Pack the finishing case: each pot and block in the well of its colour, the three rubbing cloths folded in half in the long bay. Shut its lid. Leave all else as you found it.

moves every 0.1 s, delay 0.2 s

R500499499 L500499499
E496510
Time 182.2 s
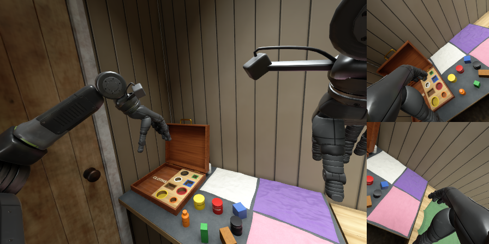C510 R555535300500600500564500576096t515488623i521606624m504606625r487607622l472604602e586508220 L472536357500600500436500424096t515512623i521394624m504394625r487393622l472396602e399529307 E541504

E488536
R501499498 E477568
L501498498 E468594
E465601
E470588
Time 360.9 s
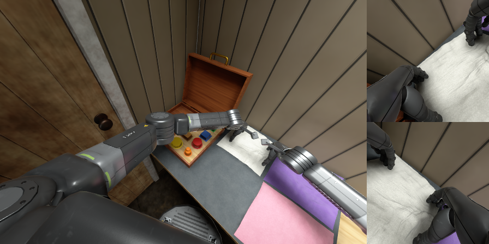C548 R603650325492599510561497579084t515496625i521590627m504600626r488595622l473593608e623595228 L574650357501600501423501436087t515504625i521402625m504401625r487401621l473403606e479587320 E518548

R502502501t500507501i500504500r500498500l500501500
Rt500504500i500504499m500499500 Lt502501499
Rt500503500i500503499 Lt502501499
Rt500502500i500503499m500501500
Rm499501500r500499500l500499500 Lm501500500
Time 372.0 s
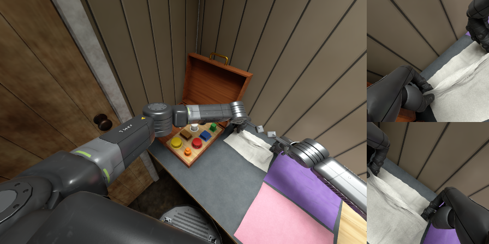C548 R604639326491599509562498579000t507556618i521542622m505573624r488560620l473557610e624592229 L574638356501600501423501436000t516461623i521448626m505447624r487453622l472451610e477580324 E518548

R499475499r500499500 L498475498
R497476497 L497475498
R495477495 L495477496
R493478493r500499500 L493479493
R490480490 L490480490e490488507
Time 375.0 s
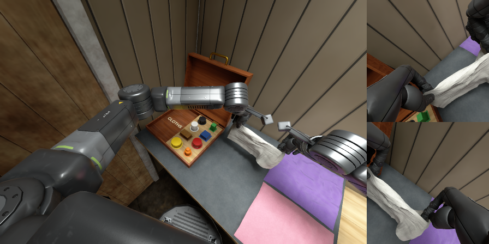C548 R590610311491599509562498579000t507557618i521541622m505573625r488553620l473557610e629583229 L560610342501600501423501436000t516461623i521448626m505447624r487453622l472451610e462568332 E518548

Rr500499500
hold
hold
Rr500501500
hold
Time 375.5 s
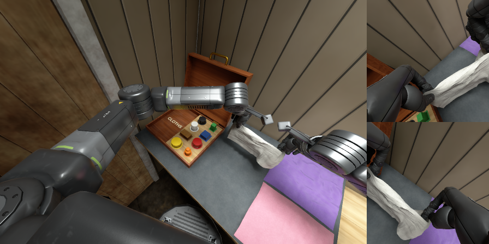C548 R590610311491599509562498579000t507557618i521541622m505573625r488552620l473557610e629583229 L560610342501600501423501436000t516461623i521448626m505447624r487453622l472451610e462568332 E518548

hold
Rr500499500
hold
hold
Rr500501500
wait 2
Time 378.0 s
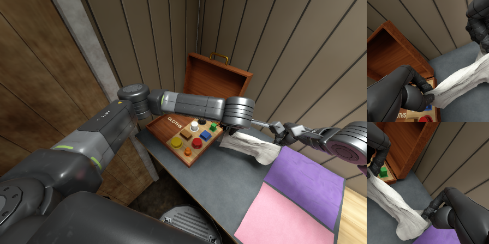C548 R588607316488599505522498597000t507557618i521541622m505573625r488552620l473557610e631579226 L548607331500600501458501409000t516461623i521448626m505447624r487453622l472451610e462568332 E518548

R494496505500488500500r500499500 L490496488500488500500e508484501
R493496506500488500500 L490496487500488501500e509482501
R492496505500488500500 L490496487500488501500e510484500
R492496505500488500500r500501500 L491496488500488500500e511485499
R492496506501488500500 L491496488500488500500e510484499
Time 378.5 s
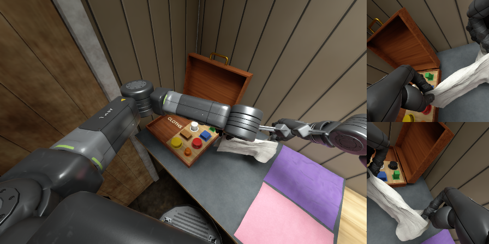C548 R585606320487599502498498600000t507557618i521541622m505573625r488552620l473557610e630579229 L542606324500600501481501402000t516461623i521448626m505447624r487453622l472451610e466564332 E518548

R491496506500488500500 L492497487500488500500e512484498
R491496505500488500500r500499500 L492497487500488500500e511484498
R491496505500488500500 L492496487499488500500e513484496
R490496505500488500500 L493496488499489501500e511484497
R490496505500489500500r500501500 L494497489500489501500e512485496
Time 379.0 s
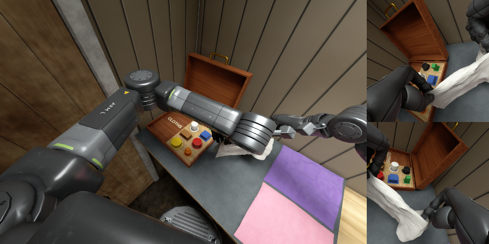C548 R581605323487599499475498597000t507557618i521541622m505573625r488553620l473557610e629580234 L538604317500600502504502400000t516461623i521448626m505447624r487453622l472451610e471556331 E518548

R491497504500490500500 L494497490500490500500e510484496
R493497503501493500500 L495497492500493500500e507487497
R495498501500496500500r500499500e500498504 L496498494500496500500e505491498
R498498501500498500500 Le502495499
R499498500
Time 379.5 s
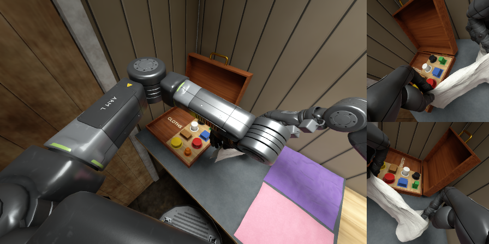C548 R576603325487599497458498591000t507557617i521541622m505573625r488553620l473557610e627581240 L536603312500600501522501402000t516461623i521448626m505447624r487453622l472451610e476548329 E518548

Rr500501500
hold
hold
Rr500499500
B501500504
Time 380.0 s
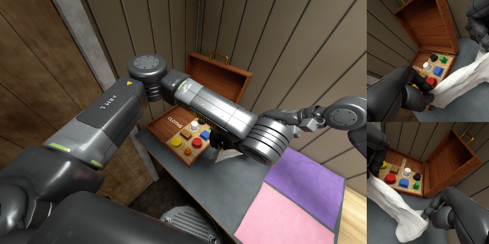C548 R576603325487599496456498590000t507557617i521541622m505573625r488553620l473557610e627580241 L535602312500600501524501403000t516461623i521448626m505447624r487453622l472451610e477546329 E518548

B502501515
Rr500501500 B505503531
B507505545
B509506557
Rr500499500 B510507565
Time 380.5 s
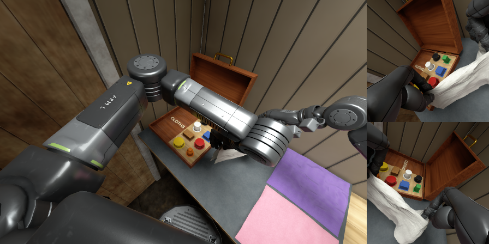C548 R576603326487599497456497590000t507557617i521541622m505573625r488552620l473557610e627580241 L535602312500600502524502403000t516461623i521448626m505447624r487453622l472451610e476546329 E518548

B510508570
B510508571
Rr500501500 B510507570
B510507565
B509506555
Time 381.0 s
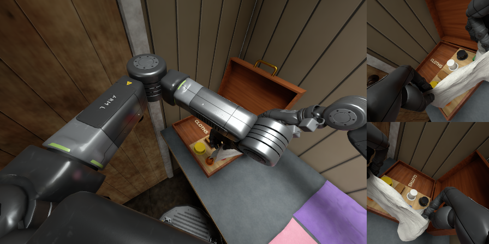C548 R576603325487599496456498590000t507557617i521541622m505573625r488552620l473557610e627580240 L535603312500600501524501403000t516461623i521448626m505447624r487453622l472451610e476546328 E518548

Rr500499500 B507505543
L499499499 B504503530
B502501515
Rr500501500
hold
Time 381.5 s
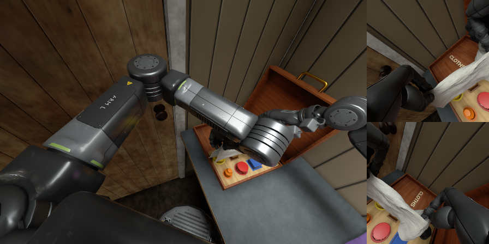C548 R576603325487599496456498590000t507558617i521541622m505573625r488552620l473557610e628580240 L536603311500600501524501403000t516461623i521448626m505447624r487453622l472451610e477546328 E518548

hold
Rr500499500
hold
hold
Rr500501500
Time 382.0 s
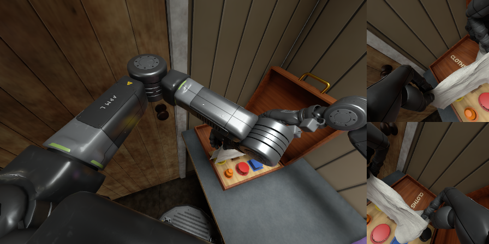C548 R576603325487599496456498590000t507558617i521541622m505573625r488553620l473557610e627580241 L536602312500600501524501403000t516461623i521448626m505447624r487453622l472451610e476546329 E518548

hold
hold
Rr500499500
hold
hold
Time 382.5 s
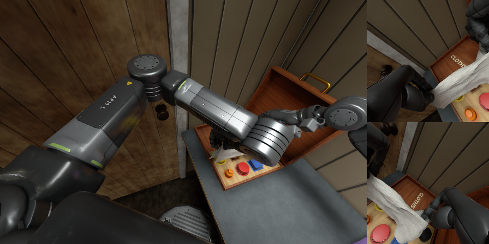C548 R576603325487599496456498590000t507558617i521541622m505573625r488553620l473557610e627580241 L536602312500600501524501403000t516461623i521448626m505447624r487453622l472451610e477546329 E518548

Rr500501500
hold
hold
Rr500499500
hold
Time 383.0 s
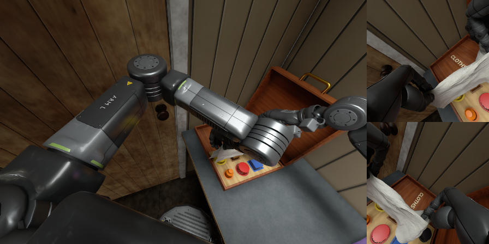C548 R576603325487599496456498590000t507558617i521541622m505573625r488553620l473557610e627580241 L536602312500600501524501403000t516461623i521448626m505447624r487453622l472451610e477546329 E518548

hold
Rr500501500
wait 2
Rr500499500
hold
R501500501 L500500501
R503501503r500501500 L503501503e503492498
R506502505r500502501 L506503505e505485496
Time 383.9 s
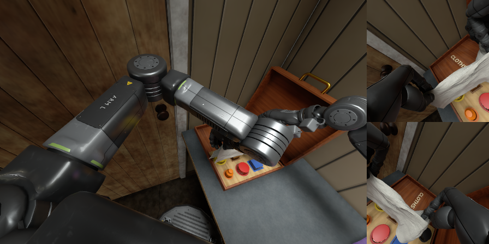C548 R576603325487599496456498590000t507558617i521541622m505573625r488552620l473557610e627580241 L536603312500600501524501403000t516461623i521448626m505447624r487453622l472451610e477546329 E518548

R509503507 L509504508e507485495
R511505509500501500500r500499500 L511505509500501500500e507493496
R512505510r500500499 L511504510e505505499
R512504510 L511504511e504515500
R510505510 L510506511e504516500
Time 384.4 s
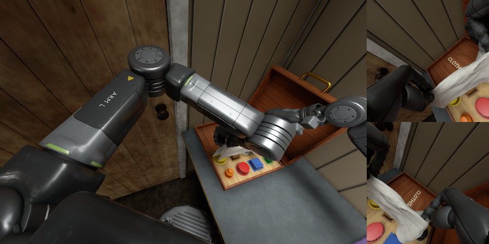C548 R581605329487599496457498590000t507558617i521541622m505573625r488553621l473557610e627580241 L541605316499600501523501403000t516461623i521448626m505447624r487453622l472451610e479541327 E518548

R509506511r500499500 L508507511
R507509511r500499500 L506508511
R505508512 L504509512e500511501
R502508513r500499500 L501509513e497511502
R499509513 L498510514e494509503
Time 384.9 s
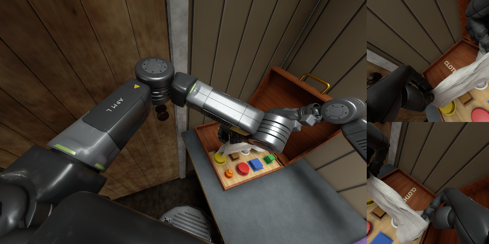C548 R586610335487599496457498590000t507558617i521541622m505573625r488552620l473557610e625582244 L546609322499600501523501403000t516461623i521448626m505447624r487453622l472451610e481547327 E518548

R496508513 L496509514
R495510512r500501501 L495511512
R495509512r500502501 L494510512
R495510512 L494510512
R495510512r500502500 L494510512
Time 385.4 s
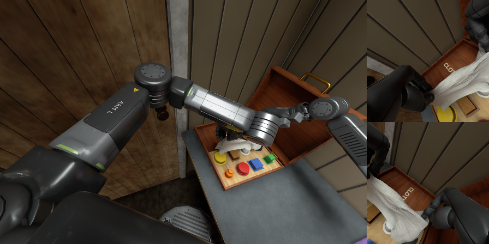C548 R586615342487599496457498590000t507558617i521541622m505573625r488552621l473557610e622584249 L545615329499600501523501403000t516461623i521448626m505447624r487453622l472451610e478552328 E518548

R495509512r500501500 L494510512
R495509512r500499499 L494510512
R495510512r500498499 L494510512
R495511511499500499500 L495511512499501499500
R495511511 L495511512
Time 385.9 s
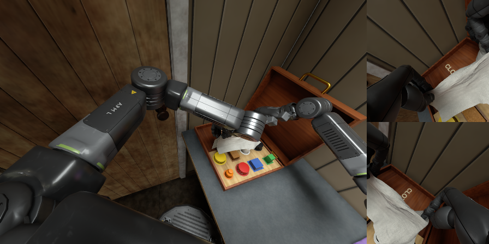C548 R583621349487599496457498590000t507558617i521541622m505573625r488553620l473557610e618587255 L543621336500600501523501403000t516461623i521448626m505447624r487453622l472451610e475555329 E518548

R495510512 L494511512499500499500
R495510512499500500500 L494511511
R495511511 L495511511499500500500
R495511510499501499500 L495511511499500500500
R495512511499500499500 L494511511498500499500e496504501
